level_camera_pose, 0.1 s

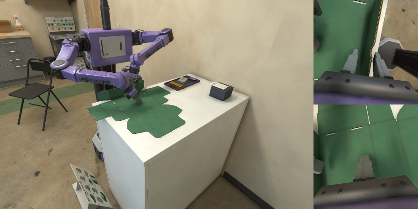R -93 522 892, 45 82 36, 63 0 -78, 0. L -171 504 1002, -26 94 -22, -64 0 77, 40. Base. Camera 1442, 2 52 85, 100 -4 0
R477630473545582536563500422000 L457626500474594478436500577040 B500500500

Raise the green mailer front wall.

R477632473544582535563500422000 L458627500474594478436500577040
